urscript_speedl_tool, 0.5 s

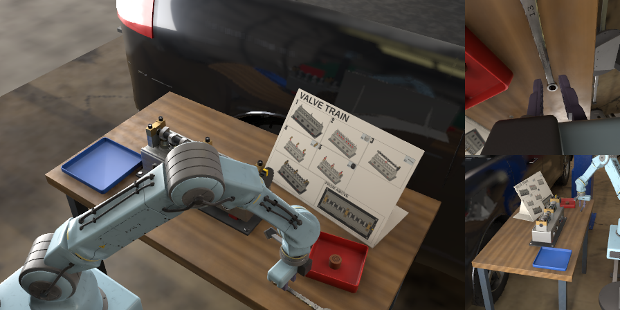R 146 990 703, 0 100 0, -67 0 -74, 24. Base. Camera 1030, 0 64 77, 100 0 0

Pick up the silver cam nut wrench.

speedl(in_tool([0.002, 0.001, 0.026, 0.00, -0.01, -0.05]), a=5)
rq_move(170)
set_base([0.000, 0.000, 0.000])
